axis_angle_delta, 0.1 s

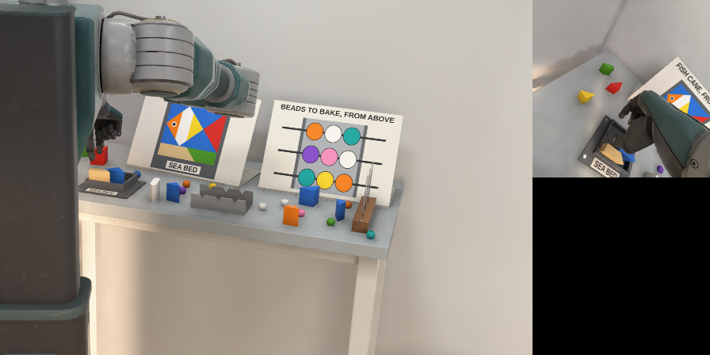R 578 -19 73, -2 0 -100, 97 -25 -1, 18, tips 15 23 124, 15 70 126, 7 43 73, -10 40 63, -22 40 57. Base. Camera -1081 -189 606, 94 -12 -33, -11 -99 6

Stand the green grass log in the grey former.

position: 6.6 1.5 0.0; rotation: 0.03 -0.05 1.00 12.5; gripper: 1.9; thumb: 0.0 0.0 0.0; index: 0.0 -0.1 0.0; middle: -0.1 0.1 0.1; ring: 0.0 0.0 0.2; little: 0.0 -0.1 0.1
